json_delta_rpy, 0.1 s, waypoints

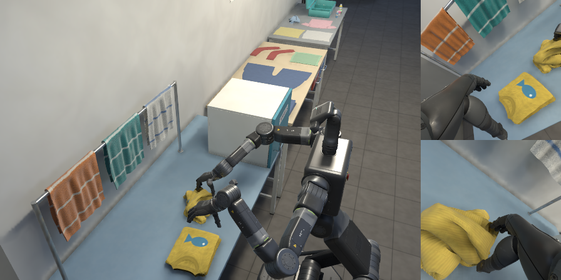R 584 65 76, 0 0 -100, 98 -18 0, 83, tips 15 0 126, 21 97 126, 4 98 125, -12 100 122, -28 99 105. L 404 450 307, 0 0 -100, -100 0 0, 96, tips 15 12 123, 21 -106 124, 4 -106 125, -13 -107 122, -28 -104 102. Base. Camera -47 1368 1439, 34 -74 -58, -91 -41 -2

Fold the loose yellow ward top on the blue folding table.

{"right": {"position": {"x": -1.1, "y": -0.1, "z": -32.7}, "rotation": {"roll": 0.0, "pitch": -0.1, "yaw": 0.0}, "grip": 0.93, "thumb": {"thumb_x": -0.1, "thumb_y": -5.7, "thumb_z": -1.1}, "index": {"index_x": 0.0, "index_y": 2.4, "index_z": -0.7}, "middle": {"middle_x": 0.0, "middle_y": 1.4, "middle_z": -0.1}, "ring": {"ring_x": -0.1, "ring_y": -0.2, "ring_z": 0.0}, "little": {"little_x": 0.0, "little_y": 0.3, "little_z": 0.4}}, "left": {"position": {"x": -0.2, "y": 0.8, "z": -0.7}, "rotation": {"roll": -0.2, "pitch": 0.1, "yaw": 0.0}}, "base": {"forward": 0.0, "left": -0.1, "turn_left": 0.0}}
